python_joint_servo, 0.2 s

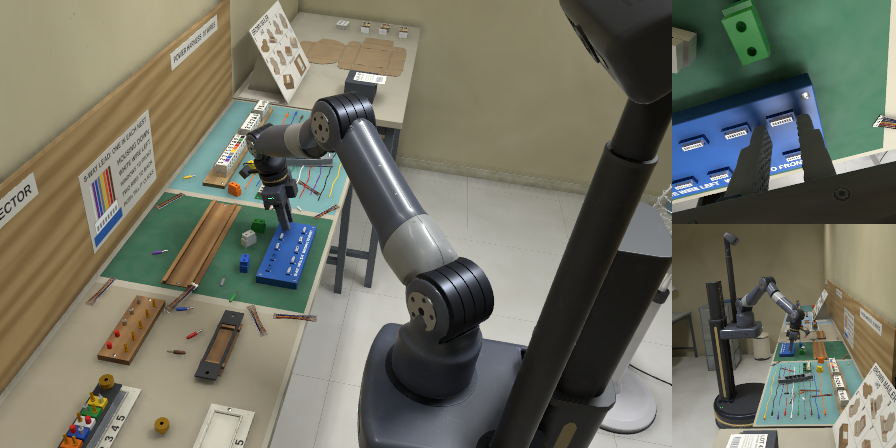R joints 46 67 50 -11 73 139, 426 -443 44, -26 -1 -97, -1 -100 1, 24. Torso joints 516. Base. Camera 175 737 922, 9 -80 -59, -98 -16 8
arm.servo_j([0.806, 1.172, 0.871, -0.200, 1.277, 2.422])
arm.gripper.move(0.024)
torso.move(0.516)
base.move(0.000, 0.000, 0.000)

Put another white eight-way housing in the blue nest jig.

arm.servo_j([0.817, 1.136, 0.851, -0.216, 1.291, 2.261])
arm.gripper.move(0.028)
